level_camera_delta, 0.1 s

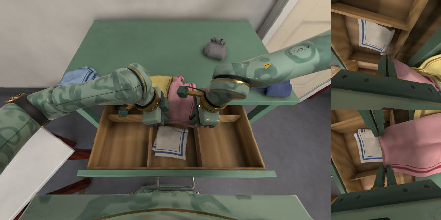R 100 413 194, -19 98 2, 0 -2 100, 8. L 3 410 199, 39 92 3, 0 -3 100, 3. Base. Head 0 60. Camera 1187, 0 87 50, 100 0 0

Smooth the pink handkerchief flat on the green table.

R488519483496500500496 L488519482495500500497
